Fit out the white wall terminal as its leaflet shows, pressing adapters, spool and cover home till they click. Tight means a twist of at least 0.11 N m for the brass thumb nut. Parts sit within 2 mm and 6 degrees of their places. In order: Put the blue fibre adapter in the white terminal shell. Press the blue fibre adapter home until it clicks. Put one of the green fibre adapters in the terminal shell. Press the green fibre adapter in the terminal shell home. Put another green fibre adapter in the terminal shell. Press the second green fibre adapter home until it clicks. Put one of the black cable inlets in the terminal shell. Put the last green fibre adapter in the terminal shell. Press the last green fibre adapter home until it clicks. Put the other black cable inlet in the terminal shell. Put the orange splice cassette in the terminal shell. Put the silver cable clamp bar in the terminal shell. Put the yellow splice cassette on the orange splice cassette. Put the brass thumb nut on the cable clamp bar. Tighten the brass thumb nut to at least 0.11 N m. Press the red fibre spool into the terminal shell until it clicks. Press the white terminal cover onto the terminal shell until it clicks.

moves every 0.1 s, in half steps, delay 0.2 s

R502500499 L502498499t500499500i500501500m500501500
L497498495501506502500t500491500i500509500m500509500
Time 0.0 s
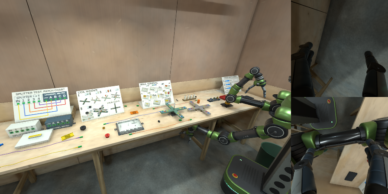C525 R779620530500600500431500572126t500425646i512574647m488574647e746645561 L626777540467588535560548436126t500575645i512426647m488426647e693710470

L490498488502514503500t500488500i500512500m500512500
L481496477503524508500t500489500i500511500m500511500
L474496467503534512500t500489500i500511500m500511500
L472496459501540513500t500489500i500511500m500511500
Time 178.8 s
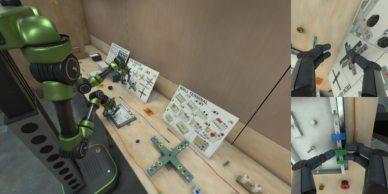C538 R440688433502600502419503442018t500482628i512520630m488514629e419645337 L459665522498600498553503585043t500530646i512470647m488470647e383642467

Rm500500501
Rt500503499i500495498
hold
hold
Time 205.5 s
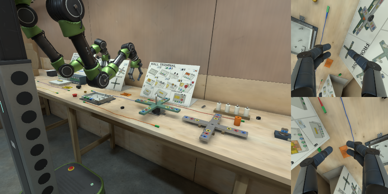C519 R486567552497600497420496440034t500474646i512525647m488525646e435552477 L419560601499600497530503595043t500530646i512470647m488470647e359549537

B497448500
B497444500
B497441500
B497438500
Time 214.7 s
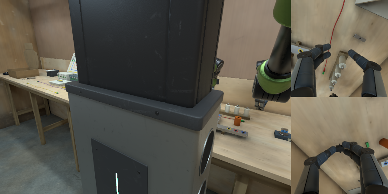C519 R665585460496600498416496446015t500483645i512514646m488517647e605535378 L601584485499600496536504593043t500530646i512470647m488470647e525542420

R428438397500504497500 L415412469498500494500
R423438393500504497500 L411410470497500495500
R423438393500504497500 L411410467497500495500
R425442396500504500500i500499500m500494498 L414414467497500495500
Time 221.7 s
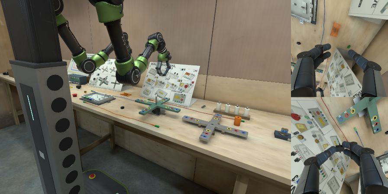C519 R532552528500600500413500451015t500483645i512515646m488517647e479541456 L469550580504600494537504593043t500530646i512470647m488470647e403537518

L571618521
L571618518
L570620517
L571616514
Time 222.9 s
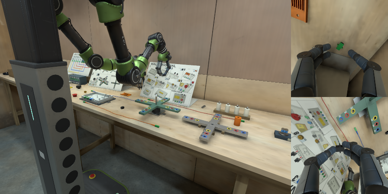C519 R532552528500600500413500451015t500483645i512515646m488517647e479541456 L494592587505600494537504593043t500530646i512470647m488470647e415530523

L502508499
L504518499500502500500
L506526498
L506530498
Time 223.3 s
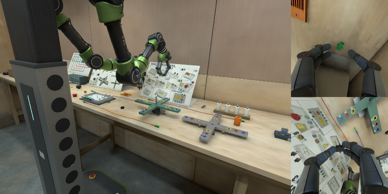C519 R532552528500600500413500451015t500483645i512515646m488517647e479541456 L495593587505600494537504593043t500530646i512470647m488470647e415530523

L503530498499502498500
L500526497
L499522498
L499516498
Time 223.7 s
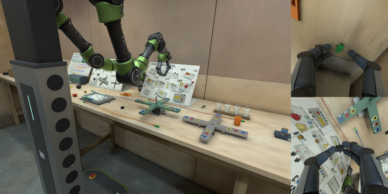C519 R532552528500600500413500451015t500483645i512515646m488517647e479541456 L496598587505600494538504592043t500530646i512470647m488470647e416529524

hold
L497504500
hold
Lt500496500i500505500m500504500
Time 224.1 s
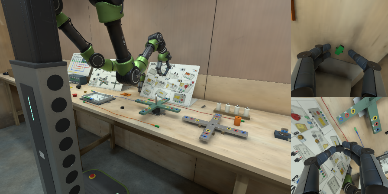C519 R532552528500600500413500451015t500483645i512515646m488517647e479541456 L496600587505600494538504592043t500530645i512470647m488470647e417529524

Lt500495500m500505500
Li500505500m500505500
Lt500495500i500505500m500505500
Lt500495500i500505500m500505500
Lt500495500i500505500m500505500
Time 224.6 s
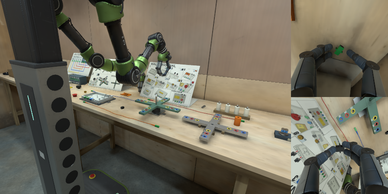C519 R532552528500600500413500451015t500483645i512515646m488517647e479541456 L496601587506600494538503592034t500526645i512475647m488475647e417529524

Lt500495500i500506500m500505500
Lt500495500i500505500m500505500
Lt500495500i500506500m500505500
Lt500495500i500506500m500505500
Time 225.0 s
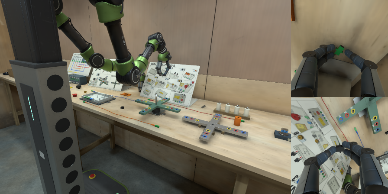C519 R532552528500600500413500451015t500483645i512515646m488517647e479541456 L496601587506600494538504592023t500521645i512482647m488481647e417529524

Lt500498500i500506500m500502500
Lt500501500i500503500m500500499
Lt500496499i500502499m500504499
hold
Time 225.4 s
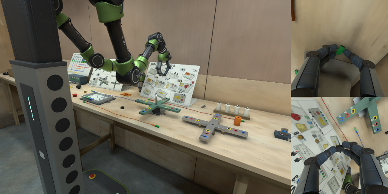C519 R532552528500600500413500451015t500483645i512515646m488517647e479541456 L496600587506600494538504592017t500519646i512487647m488484647e417529524

L499500498
Li500502499m500503499
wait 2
L477500499
L457498501
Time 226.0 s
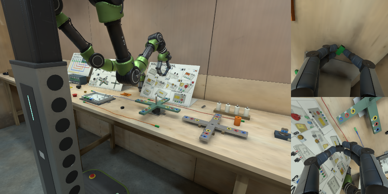C519 R532552528500600500413500451015t500483645i512515646m488517647e479541456 L496601587505600494538504592016t500518646i512487647m488484647e417529524

L439498504
L435498504
L433500506
L435498504
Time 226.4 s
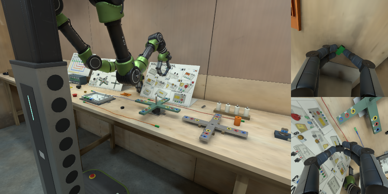C519 R532552528500600500413500451015t500483645i512515646m488517647e479541456 L488600587506600494538504592015t500518646i512487647m488484647e410533521

L435498504
L437498505
L453500503
hold
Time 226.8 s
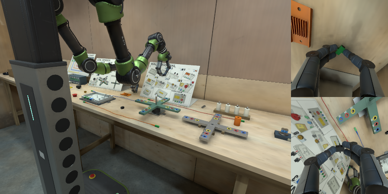C519 R532552528500600500413500451015t500483645i512515646m488517647e479541456 L479600588506600494538504592015t500518646i512487647m488485647e404537519

hold
hold
hold
Lm500502499
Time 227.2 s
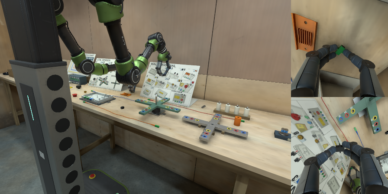C519 R532552528500600500413500451015t500483645i512515646m488517647e479541456 L475600589506600494538504592015t500517646i512487647m488485647e401538518

Lt500499500i500501500m500501500
Lt500501500i500499500m500499500
Lt500502500i500498500m500498500
Lt500504500i500496500m500496500
Lt500505500i500495500m500495500
Lt500505500i500494500
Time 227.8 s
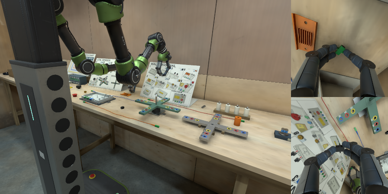C519 R532552528500600500413500451015t500483645i512515646m488517647e479541456 L475600589505600494538504592019t500519646i512485647m488483646e401538518

hold
L499498498t500503500
L499492498
L499484498t500501500
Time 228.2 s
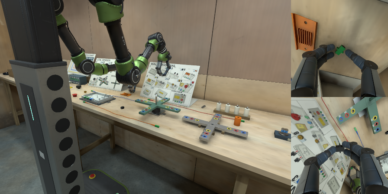C519 R532552528500600500413500451015t500483645i512515646m488517647e479541456 L475600589505600494538504592027t500524646i512480647m488479647e401538518

L499470498t500498500
L499458498
L499448498t500498500
L499442498
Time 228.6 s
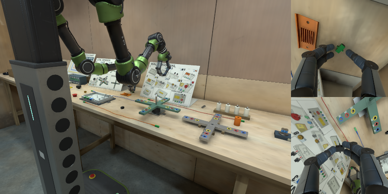C519 R532552528500600500413500451015t500483645i512515646m488517647e479541456 L475598589505600494538504592028t500524646i512479647m488479647e401539518

L499436498t500499500
L497434500
L497450500
L497470500
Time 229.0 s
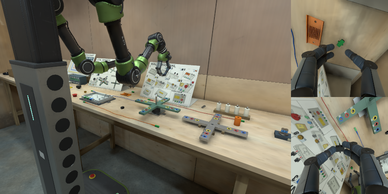C519 R532552528500600500413500451015t500483645i512515646m488517647e479541456 L475587588506600494538504592026t500522646i512479647m488479647e401538518

L499488498
hold
hold
hold
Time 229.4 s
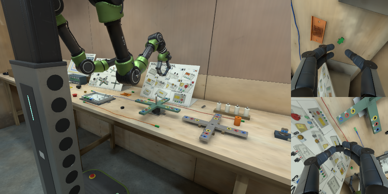C519 R532552528500600500413500451015t500483645i512515646m488517647e479541456 L475583588505600494538504592026t500522646i512479647m488479647e401538518

Lt500503501i500497501m500497501
Lt500515504i500485504m500485504
Lt500531504i500469503m500467504
Lt500541501i500457500m500455500
Lt500537497i500462496m500466497
Lt500524495m500477495
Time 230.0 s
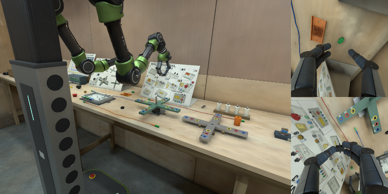C519 R532552528500600500413500451015t500483645i512515646m488517647e479541456 L475583588505600494538504592056t500537649i512465651m488464651e401538518

Li500489497m500490497
hold
hold
L499498498501496502500t500492500i500508500m500508500
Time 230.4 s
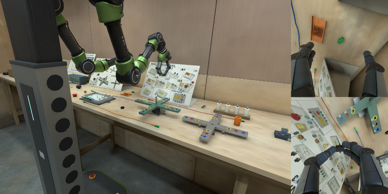C519 R532552528500600500413500451015t500483645i512515646m488517647e479541456 L475583588505600494538504592126t500574646i512427647m488427647e401538518

L499498498501490502500t500488500i500512500m500511500
L500498500501484502500t500489499i500511499m500510499
L498500501501482502500t500489499i500510499m500509499
L498500501502480503500t500488500i500511500m500510500
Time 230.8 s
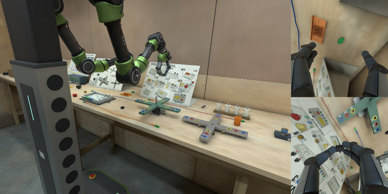C519 R532552528500600500413500451015t500483645i512515646m488517647e479541456 L475583588505600494535504594113t500565646i512436647m488436647e401538518

L498500501502478503500t500487500i500512500m500511500
L500498500501478502500t500487499i500512500m500512500
L500498500501478502500t500488494i500512496m500511498
L499500498501478502500t500487489i500512491m500512493
